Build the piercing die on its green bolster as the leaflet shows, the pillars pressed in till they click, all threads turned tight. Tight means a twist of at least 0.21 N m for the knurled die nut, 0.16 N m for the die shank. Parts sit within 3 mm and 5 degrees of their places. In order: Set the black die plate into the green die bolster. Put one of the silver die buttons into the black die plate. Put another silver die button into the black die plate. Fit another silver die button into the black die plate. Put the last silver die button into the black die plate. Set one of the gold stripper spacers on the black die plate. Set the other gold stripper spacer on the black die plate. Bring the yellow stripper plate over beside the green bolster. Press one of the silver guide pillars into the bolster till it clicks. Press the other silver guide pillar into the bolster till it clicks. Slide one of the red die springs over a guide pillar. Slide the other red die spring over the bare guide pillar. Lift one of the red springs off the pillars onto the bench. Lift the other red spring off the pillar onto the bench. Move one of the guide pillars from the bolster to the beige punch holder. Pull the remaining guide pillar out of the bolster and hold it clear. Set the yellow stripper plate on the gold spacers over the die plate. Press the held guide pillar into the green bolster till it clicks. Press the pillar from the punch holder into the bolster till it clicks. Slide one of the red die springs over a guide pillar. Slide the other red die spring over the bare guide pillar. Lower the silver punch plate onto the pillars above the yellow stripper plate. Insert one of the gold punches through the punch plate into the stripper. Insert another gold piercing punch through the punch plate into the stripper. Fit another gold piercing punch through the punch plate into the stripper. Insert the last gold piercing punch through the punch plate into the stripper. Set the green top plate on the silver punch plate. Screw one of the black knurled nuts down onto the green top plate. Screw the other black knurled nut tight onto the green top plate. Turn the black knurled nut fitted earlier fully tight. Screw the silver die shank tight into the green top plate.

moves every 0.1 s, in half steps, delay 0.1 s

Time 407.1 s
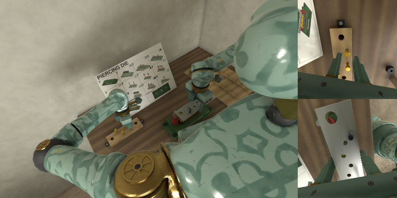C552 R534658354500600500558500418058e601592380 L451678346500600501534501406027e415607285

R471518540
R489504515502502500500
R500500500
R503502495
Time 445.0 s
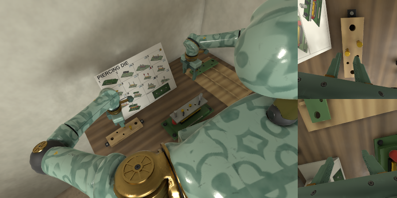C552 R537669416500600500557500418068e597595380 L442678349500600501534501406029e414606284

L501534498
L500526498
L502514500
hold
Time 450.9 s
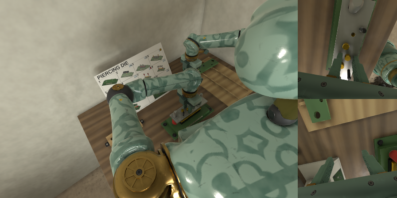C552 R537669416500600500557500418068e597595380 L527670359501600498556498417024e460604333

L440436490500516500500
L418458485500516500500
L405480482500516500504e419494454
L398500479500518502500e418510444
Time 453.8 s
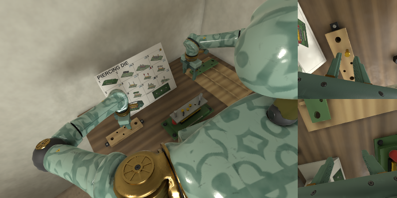C552 R537669416500600500557500418068e597595380 L451679346500600500508500400028e415607286

L500526500
L500514500
hold
hold
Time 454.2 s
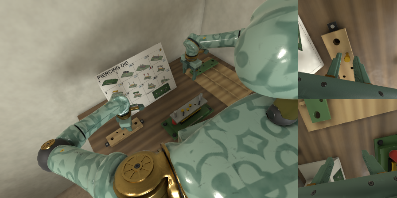C552 R537669416500600500557500418068e597595380 L451685346500600500508500400028e416609286

L500498498500500502472
hold
hold
hold
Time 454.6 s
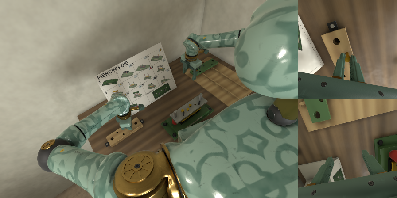C552 R537669416500600500557500418068e597595380 L451685346499600500508500400012e416609286

L502496500
L502478500
L502454500
L511428502
L524412505500500498500
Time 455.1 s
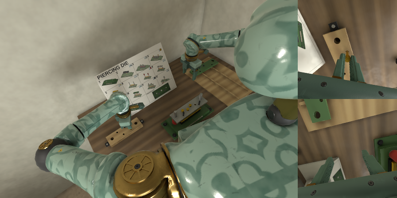C552 R537669416500600500557500418068e597595380 L451680346499600501508501400012e415607286

L544410510
L561420516
L577436521
L588446522
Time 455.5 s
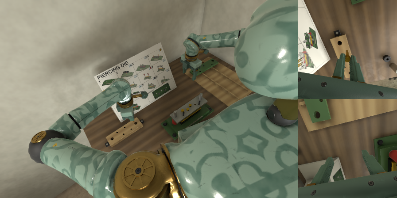C552 R537669416500600500557500418068e597595380 L460662348500600501509501400012e415600291

L593458521
L596466522
L596472524
L598478524
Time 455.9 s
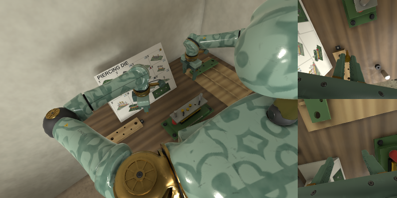C552 R537669416500600500557500418068e597595380 L479653353500600500508500400012e423595307

L598484524
L600488523
L600492523
L602498523
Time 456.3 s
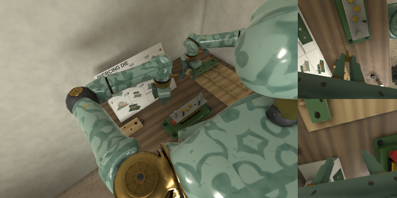C552 R537669416500600500557500418068e597595380 L501649358500600500508500400012e438591322

L602504523
L601508525e588514542
L596518524
L592528521
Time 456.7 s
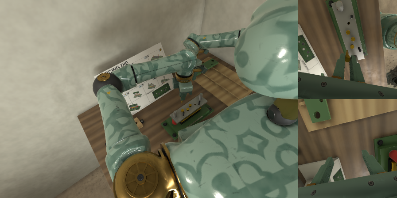C552 R537669416500600500557500418068e597595380 L522650363500600500508500400012e457591334

L570536516
L544538510
L518524506
L504510501502500500500
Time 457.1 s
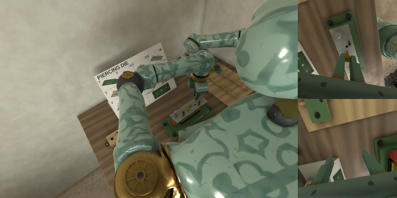C552 R537669416500600500557500418068e597595380 L538657366500600500508500400012e472597337

hold
hold
hold
hold
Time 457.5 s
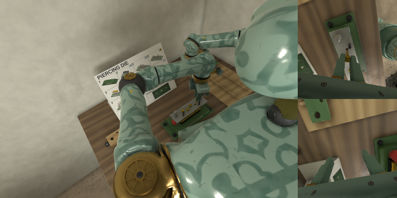C552 R537669416500600500557500418068e597595380 L538658367500600501508501400012e472598337

L498498499
L496498499
hold
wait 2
L502510500498500499500
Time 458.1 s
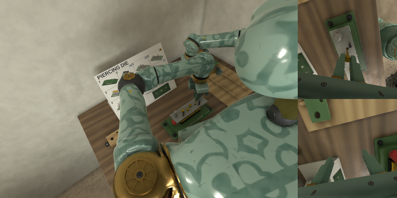C552 R537669416500600500557500418068e597595380 L538658367500600501508501400012e472598337

L502522500496500499500
L502520500
L500512500
L500510498
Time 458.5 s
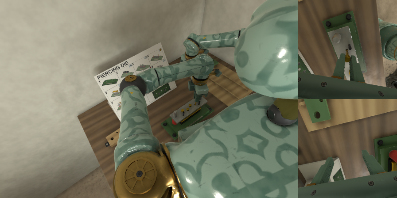C552 R537669416500600500557500418068e597595380 L538662367501600498508498400012e473600337

L500512498
hold
hold
hold
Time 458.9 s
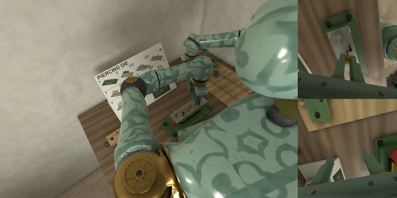C552 R537669416500600500557500418068e597595380 L538664367501600498508498400012e473601337

hold
R514482499500508500500 L500528498
R533466500500516500500 L500554500
R558460500500522500500 L500544500
R572464499500526500500 L501518498
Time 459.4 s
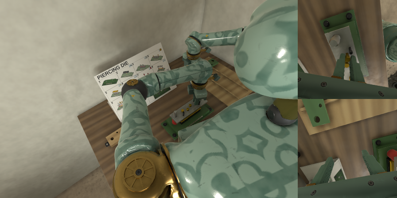C552 R540666416500600500552500415068e601593380 L538670367501600498508498400012e473605336

R569472498500524500500 L500504498
R553480499500518500500 L500500500500500500512
R529490499
hold
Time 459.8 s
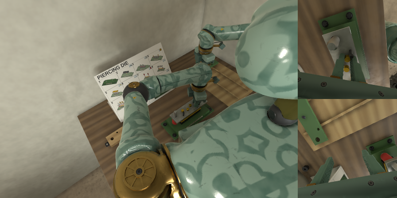C552 R553660416499600501539501408068e615589379 L538672367500600499508499400015e474607335

hold
L498496499
R500498500500502500500 L487480497
L472462494
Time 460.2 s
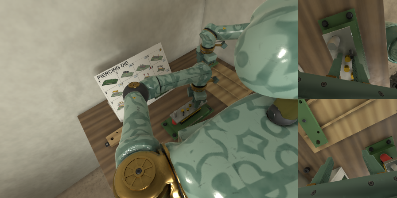C552 R555660416500600500537501407068e616588379 L538672367501600498508498400024e474607335

L442464491
R500500498 L413478488502500500500
L398492486
L396500486
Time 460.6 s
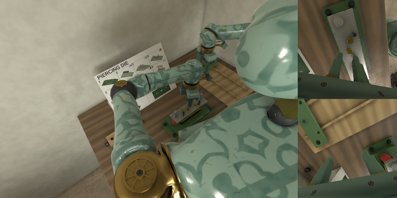C552 R555660416499600500536501407068e616588379 L526666365501600500508499400024e461602334

L398506486e419508456
L398510486e424512450
L400514485500500502500
L400516485
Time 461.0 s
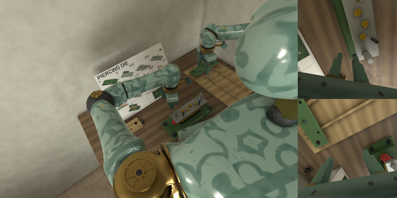C552 R555660416500600500536501407068e616588379 L504666363501600500508500400024e443603324

L417514489
L438510492
L468504495
hold
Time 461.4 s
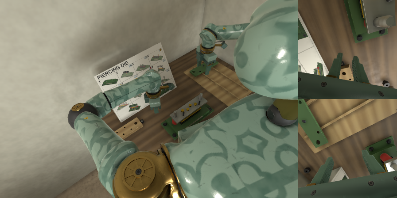C552 R555660416500600500536501407068e616588379 L486669361501600500508500400024e431604314

hold
hold
hold
B500500501
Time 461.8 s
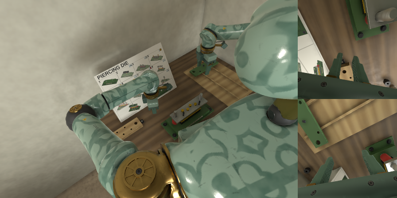C552 R555660416500600500536501407068e616588379 L485670361500600500508500400024e431604313

B499497507
B498492520
B498486535
B497481548
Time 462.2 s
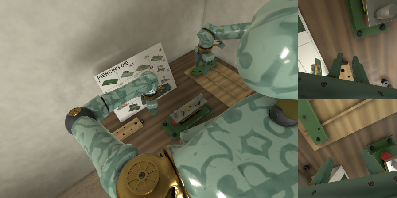C552 R551660416500600500540501408068e614588381 L483670358500600500512500401024e431604310

B496477558
B496474566
B496472572
B496471574
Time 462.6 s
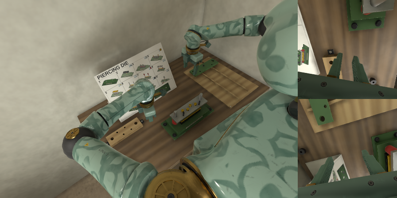C552 R538660417500600500553501415068e604588392 L479669349500600500527500404024e435604293

B496472573
B496473568
L500500498 B497476561
B497480552
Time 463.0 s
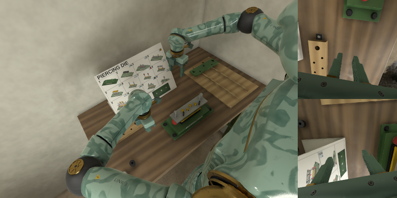C552 R516660414500600500572500430068e588588404 L476670334500600500549500413024e445604271

L500500500 B497485540
B498490526
B499495512
hold
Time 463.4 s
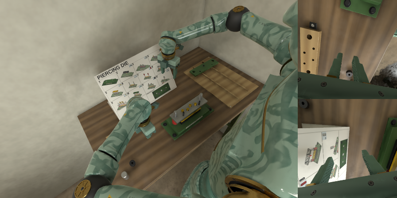C552 R507660411499600500579501438068e578588410 L475670327500600500558500419024e453604259

hold
hold
hold
R522498515500504500500 L493496489500492500500
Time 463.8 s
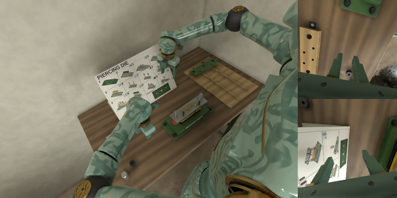C552 R507660411499600500579501438068e578588410 L475670327500600500558500419024e453604259

R544500530500506500500 L485494479500482500500
R567508546500510500500 L477502466500474500500
R581518554500512500500 L471512458500470500500
R586524559500512500500 L469518456500468500500
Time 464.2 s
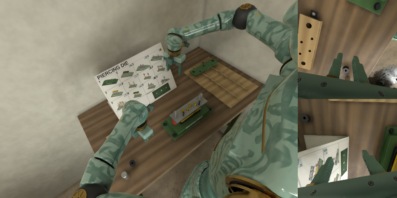C552 R517661418499600500575501434068e586588412 L471670322500600500569500428024e452603254

R586526559500512500504 L467520457500466500518
R586530557500514500500 L467524459500466500500
R584530558500512500500 L469526458500466500500
R584530558500512498500 L469528458500468500500
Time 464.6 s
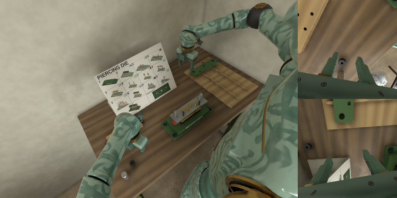C552 R536667431499600500569501427072e602590414 L464675313500600501585500448042e451604244

R584532558500514498500 L472530460500468500500
R583534556500514500500 L472532461500466502500
R584538558500512500500 L473534463500468502500
R582540558502512500500 L481532472500474500500
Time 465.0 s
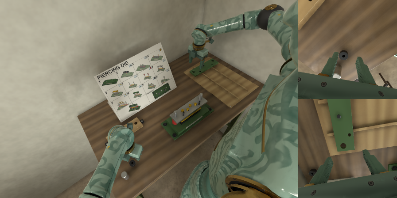C552 R554675444499600500561500421072e613593414 L457682305500600501596501470042e452606236

R577540555502512500500 L488528484500480500500
R562538543500510500500 L494516493498488500500
R544534528500508500500
R524520515 L500498500500500500500
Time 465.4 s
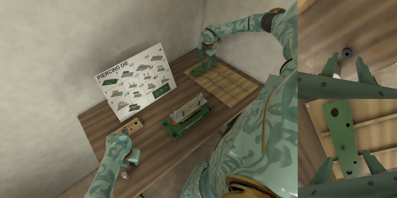C552 R568683454499600499555500416072e619596412 L455686302500600500598500483042e453608233

R507506504 L500498498
hold
hold
hold
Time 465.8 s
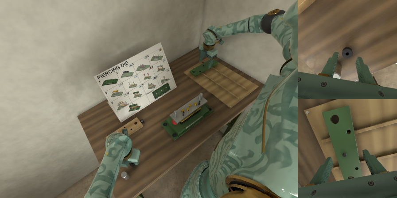C552 R570685455499600500554500416072e619597412 L455686302500600501598500482042e453608233

hold
L502500500
L502500501
hold
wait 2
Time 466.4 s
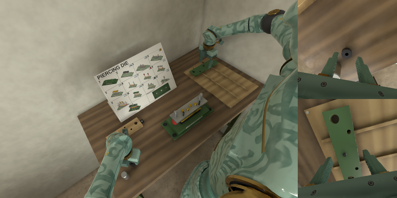C552 R570685455499600500554500416072e619597412 L455686302500600500598500482042e453608233

R500516500
R500532502
R500540500
R500536500
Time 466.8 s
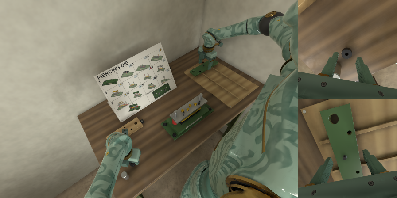C552 R570690456499600500554500416072e617599412 L455686302500600500598500482042e453608233

R500522500
hold
R500500500
R502500500500500500460
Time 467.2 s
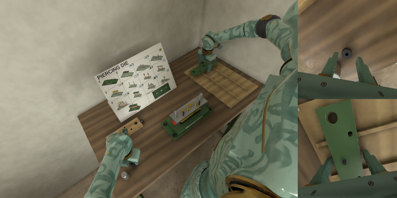C552 R570694456499600500554500416072e615602412 L455686302500600500598500482042e453608233

R502500500500502500460
R500498500500500500460
R500498500500500500490
R500496498500500500490
R498476492500500500490
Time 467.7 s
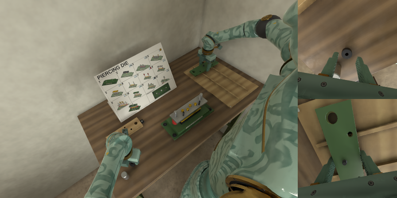C552 R570694456499600500554500416058e615602412 L455686302500600500598500482042e453608233

R494452483
R484428461
R476412434 L501498496
R470416417500498502500
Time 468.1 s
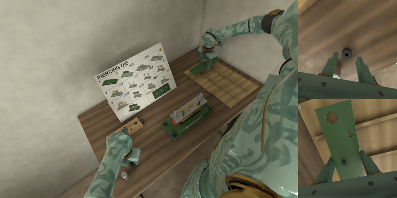C552 R568684450500600500554500416058e620597412 L455686302500600500598500482042e453608233

R468430409
R466442403
R464446402
R463448400498498500500
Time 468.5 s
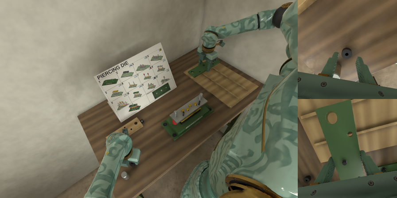C552 R561671430500600501554501416058e627592411 L455686302500600500598500482042e453608233

R463452398e487484505
R463456396500498500500
R463458396
R463460396
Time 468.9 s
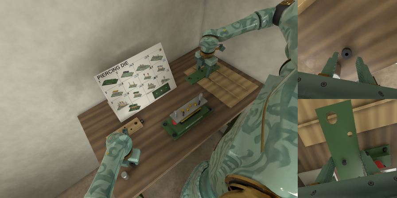C552 R554663409500600501555501417058e625589412 L455686302500600500598500482042e453608233

R462464394498498500500
R462466392
R462468392
R462474392500496502500
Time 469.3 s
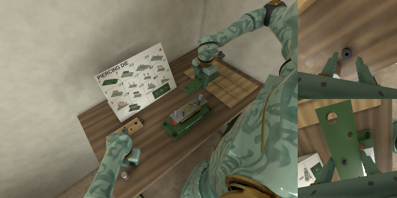C552 R546657387500600500555500417058e614589414 L455686302500600500598500482042e453608233

R462478392
R462486392
R463494396498498500500
R472508416
